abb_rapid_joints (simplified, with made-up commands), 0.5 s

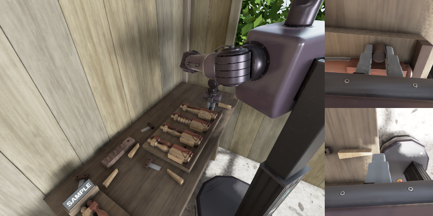R joints 84 62 -110 109 -67 -11 15, 405 -283 931, 0 0 -100, -86 -52 0, 0. L joints 76 -6 -115 66 -63 -4 -76, 436 -66 853, 0 1 -100, -87 -50 -1, 21. Torso joints 848. Base. Camera -259 608 1546, 74 -32 -59, -43 -90 -6
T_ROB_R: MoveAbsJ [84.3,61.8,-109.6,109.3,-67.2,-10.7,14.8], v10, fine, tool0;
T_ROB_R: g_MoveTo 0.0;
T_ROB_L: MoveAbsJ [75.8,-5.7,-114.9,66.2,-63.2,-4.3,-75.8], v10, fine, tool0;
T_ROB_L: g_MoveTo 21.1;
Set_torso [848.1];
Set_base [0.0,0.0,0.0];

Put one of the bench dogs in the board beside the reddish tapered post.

T_ROB_R: MoveAbsJ [84.3,61.6,-109.6,108.9,-67.2,-10.5,14.6], v10, fine, tool0;
T_ROB_R: g_MoveTo 0.3;
T_ROB_L: MoveAbsJ [74.8,-6.4,-115.7,64.2,-62.2,-4.1,-76.8], v20, fine, tool0;
T_ROB_L: g_MoveTo 0.0;
